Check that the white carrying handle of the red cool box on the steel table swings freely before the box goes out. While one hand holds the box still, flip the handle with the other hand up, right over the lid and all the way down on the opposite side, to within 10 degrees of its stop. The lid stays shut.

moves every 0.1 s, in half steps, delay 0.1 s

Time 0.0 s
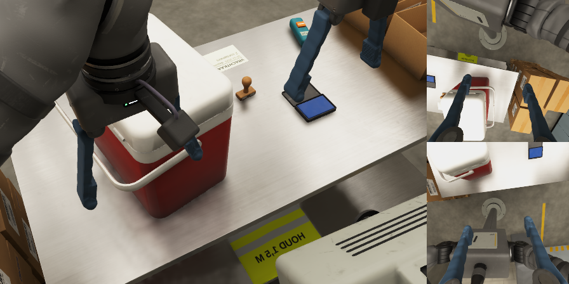C551 R543602359500600500587500550124e616575351 L478607321500600500414500450124e429585269

hold
R499502499494500500500 L497504503500498497500
R494504494484500501500 L493512507499496493500
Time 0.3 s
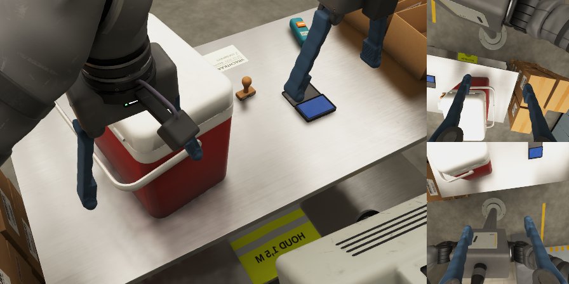C551 R543602359500600499587500550124e616575351 L478607321500600500414500449124e429585269

R490508490469498503500 L484524513496494487500
R484510487455498503500 L477534520496490482500
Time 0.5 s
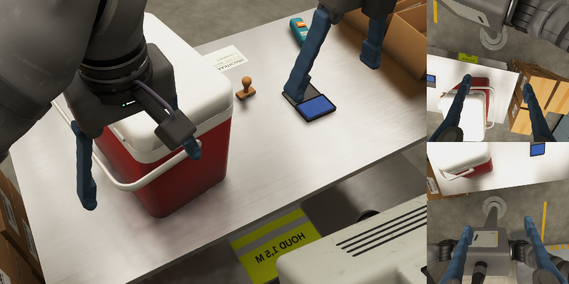C551 R542603358499600490586506550124e616575352 L477610322504600499415503448124e427587270

R482510484439496504500 L470544524494486475500
R473508482428496507500 L466552528496484470500
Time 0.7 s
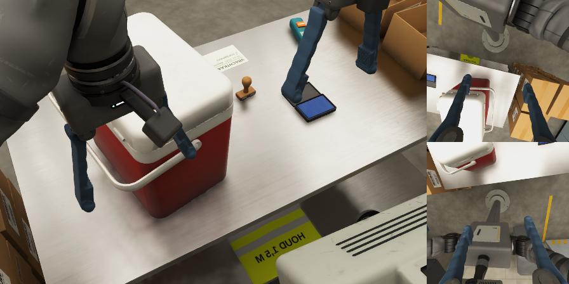C551 R541603357499598479586512550124e614577355 L476612324509600498416507445124e422591272

R468506484422496510500 L463558531494482466500
R463506486418496511500 L463560531494482466500
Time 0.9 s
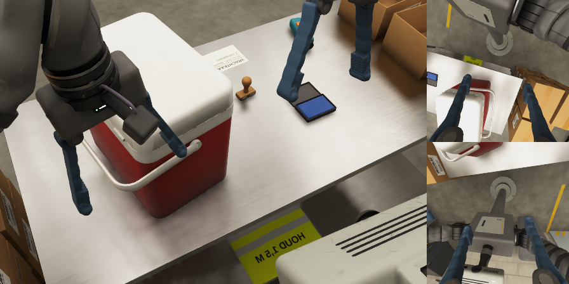C551 R538604356497591459585524547124e612580360 L473617326518598498420513441124e417597273

R459504487417498513500 L463560531494480466500
R456504487417498513500 L465560532496480465500
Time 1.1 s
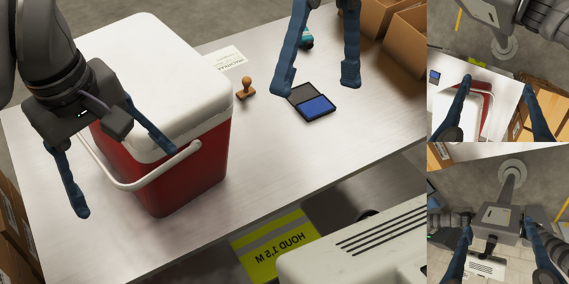C551 R535604355495579439583537541124e610585366 L470621329527596497425520437124e412604273

R452504491418500514500 L465560532497480463500
R446504494418502517497 L466562531497478463500
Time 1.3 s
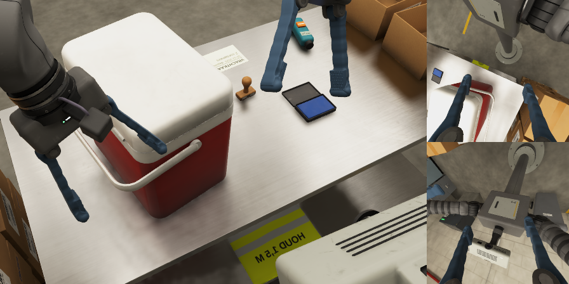C551 R532605354493564423582548532124e609591372 L467626331537593498431526433124e408611272

R438508497419504521500 L466562531497478463500
R431510501421510525490 L469560531497478463500
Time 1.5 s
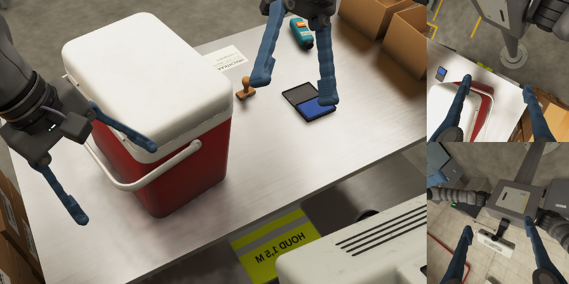C551 R527605353490544411580557519124e607597378 L464631334546589500438532429124e405618270

R425514504426514528500 L469560531497478463500
R421520505431522530493 L472560531497476463500
